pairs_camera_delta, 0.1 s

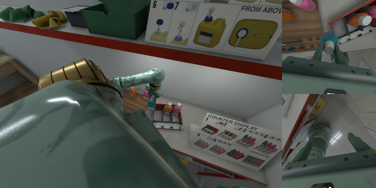R 399 464 402, 0 62 78, 55 65 -52, 110. L 83 31 670, -1 62 78, 73 54 -42, 31. Base. Head 57 51. Camera 790, 0 -62 -78

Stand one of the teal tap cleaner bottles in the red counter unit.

R: position x=+0 y=+0 z=+0 rotation rx=+0.1 ry=+0.0 rz=+0.0 | L: position x=+44 y=-1 z=+0 rotation rx=+0.0 ry=-4.0 rz=-5.8 grip=-10 | base forward=+0 left=+0 turn_left=+0.0 | head pan=-0.1 tilt=+0.0
